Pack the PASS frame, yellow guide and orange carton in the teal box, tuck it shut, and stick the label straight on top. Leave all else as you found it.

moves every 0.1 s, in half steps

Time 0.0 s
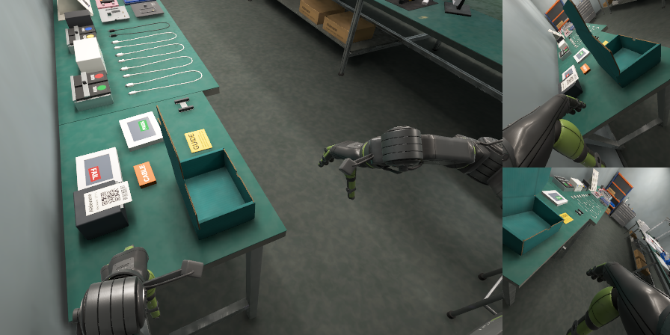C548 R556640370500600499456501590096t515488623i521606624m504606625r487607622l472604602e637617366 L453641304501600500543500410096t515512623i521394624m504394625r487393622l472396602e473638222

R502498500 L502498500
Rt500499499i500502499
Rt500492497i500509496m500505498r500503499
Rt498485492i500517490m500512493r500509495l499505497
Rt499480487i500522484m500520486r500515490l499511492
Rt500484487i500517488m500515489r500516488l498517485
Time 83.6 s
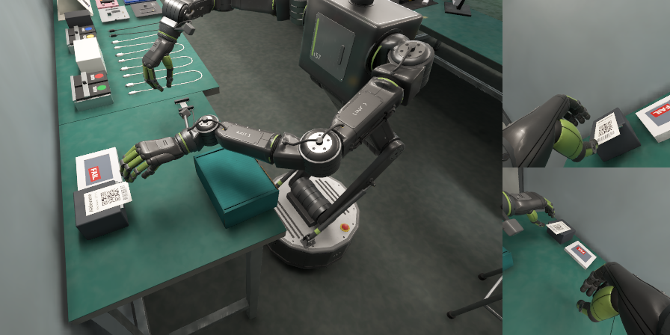C548 R431631459509599490423500437014t515533625i521561625m504561625r488562622l473564609e475594549 L426643377440575472564567538038t515480624i521426625m504427625r487426621l473424610e541614367

hold
L495518497
L487540496
L481552496
L478552494e480518536
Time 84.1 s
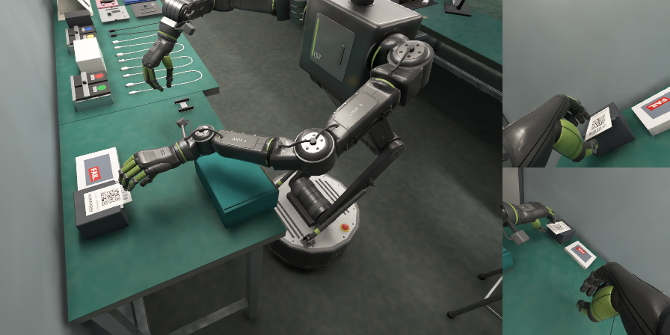C548 R431631459509599490423500437014t515533625i521561625m504561625r488562622l473564609e475594549 L423650377440575472564566538038t515480624i521426625m504427625r487426621l473424610e540618372

L478538494e480508534
L480518492
L479506488
L481500487
L489496494
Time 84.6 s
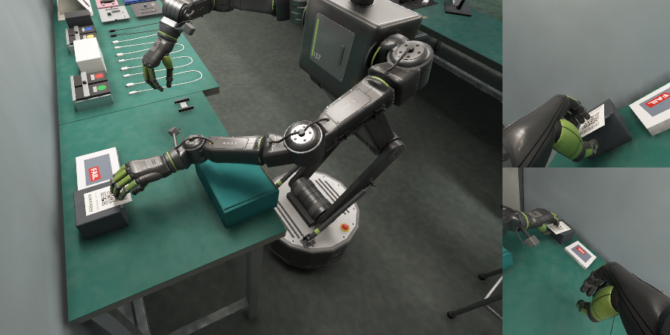C548 R431631459509599490423500437014t515533625i521561625m504561625r488562622l473564609e475594549 L416656374440575472564566538038t515480624i521426625m504427625r487426621l473424610e535618380

hold
hold
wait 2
Lt500495500i500504500m500504500r500505500l500503500
hold
Li500504500m500504500r500505500l500504500
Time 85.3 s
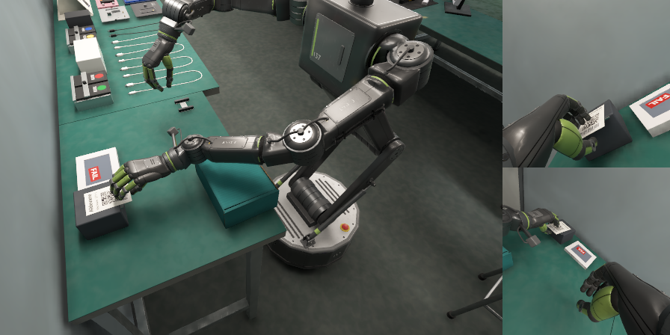C548 R431631459509599490423500437014t515533625i521561625m504561625r488562622l473564609e475594549 L416656374440574472564567538031t515476624i521430625m504430625r487430621l473427610e534618380

Lt500496500i500504500m500504500r500505500l500504500
Li500504500m500504500r500504500l500504500
Lt500496500i500504500m500504500r500505500l500504500
Lt500496500i500504500m500504500r500504500l499505500
Lt500496500i500504500m500504500r500505500l499505500
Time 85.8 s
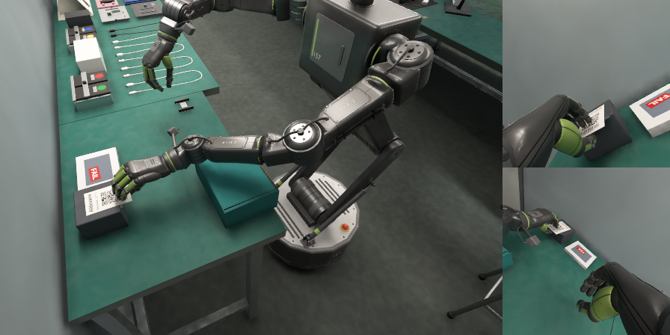C548 R431631459509599490423500437014t515533625i521561625m504561625r488562622l473564609e475594549 L416656374440574472564567538019t515471624i521436625m504436625r487437621l472434610e534618380

Lt500496500i500504500m500504500r500505500l500506500
Lt500496500i500504500m500504500r500505500l500506500
Lt500496500i500504500m500504500r500505500l500506500
Lt500496500i500504500m500504500r500505500l500506500
Lt500496500i500505500m500504500r500505500l500506500
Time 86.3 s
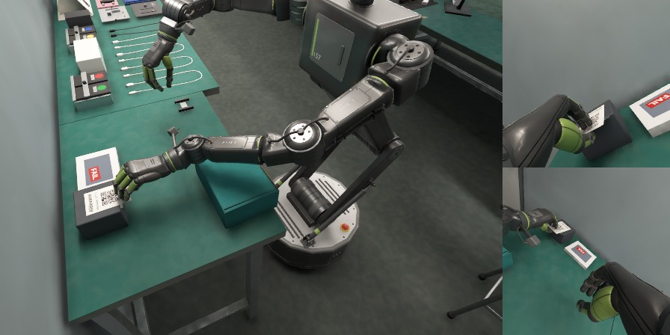C548 R431631459509599490423500437014t515533625i521561625m504561625r488562622l473564609e475594549 L416656374440574472564567538009t515466625i521442625m504441625r487445622l472443610e534618380

Lt500501500i500505500m500499500r500505500l500505500
Lt500501500i500505500r501500500
Li500505500
Lt500493498i500501499m500502499r501502499
L504498499t501488497i500503498m500504499r500502499
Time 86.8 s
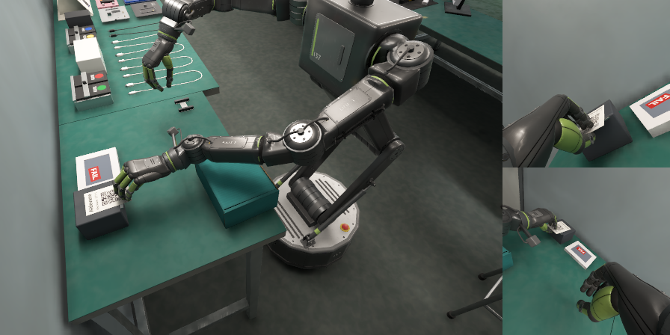C548 R431631459509599490423500437014t515533625i521561625m504561625r488562622l473564609e475594549 L416656374439574472564567538008t515467625i521445626m504442625r488446622l472447610e534618380

Lt501489497r500501499
hold
L502498498t501494498
L502492498t500494498i500505498m500503499
L502488498t500493498
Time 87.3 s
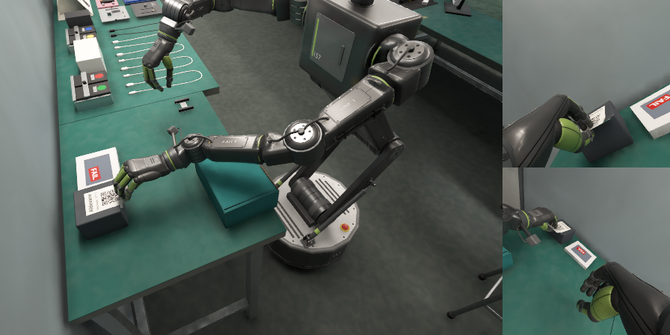C548 R431631459509599490423500437014t515533625i521561625m504561625r488562622l473564609e475594549 L416655374439574472564567538002t515461623i521446625m504444625r488445621l472447610e534618380

L504486499t500493498i500506498
L504486499t500493498m500502499
L504486499t500493498i499506498m500502499r500502499
L504488501t500492497i499507497m500503499
L504492501t500492497i499508497r500501500
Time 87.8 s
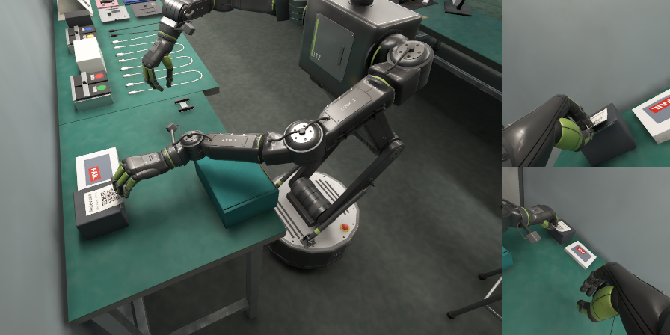C548 R431631459509599490423500437014t515533625i521561625m504561625r488562622l473564609e475594549 L416652374440574471564567538000t515459623i521447625m504445624r488447621l472447610e534617379

Lr500499500
Lr500501500
hold
L504494499l500501500
L511480502r500503499
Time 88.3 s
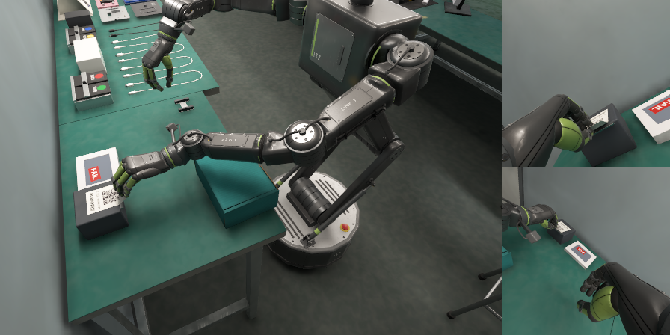C548 R431631459509599490423500437014t515533625i521561625m504561625r488562622l473564609e475594549 L416652374440574472564567538000t515459623i521448625m504446624r488447621l472447610e535617378

L520462506
L524452508m500502499r501500500
R507496497 L522448508t501493498e509476474
R519498482502500500500 L524440510r500499500e509470472
R536502463504500501500 L531434512498500500500e516468466
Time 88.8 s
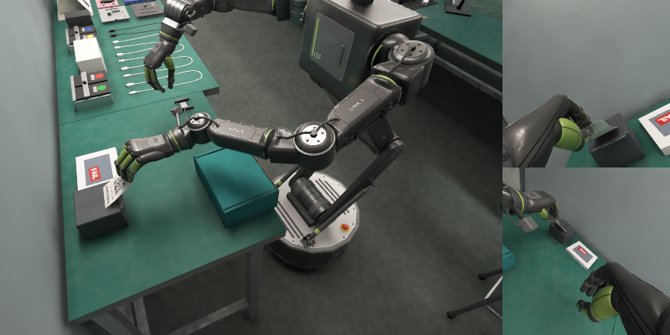C548 R434631456509599491422501437014t515533625i521561625m504561625r488562622l473564609e475594548 L422638377439574471564567538000t515459623i521448625m504445624r488447621l472448610e538612370

R556504441507500503500 L552438515492500501500
R573504425509498502500 L573448519486500503500
R578504420510498500500 L589470520480500504500
R578504420510500500500 L600492522476500504500e542508464
R578504420509500502500 L604504523479498508500e544510465
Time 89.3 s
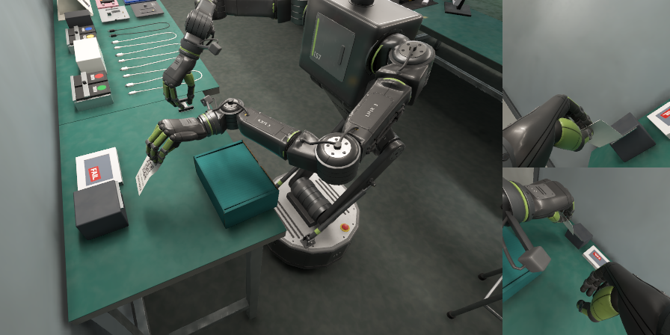C548 R451633438508600498423505436014t515533625i521561625m504561625r488562622l473564609e469594531 L441629381438568461562573528000t515459623i521448625m504445624r488447620l472448610e548609359

R576504420509498502500 L604504523482500512500
R575506423508498500500 L606504521486500513500
R572504427506500501500 L605504519492500514500e548522477
R558502442504500501500 L604504521497500517500m500503499e549522478
R540502462 L604502521501500518500e550528484
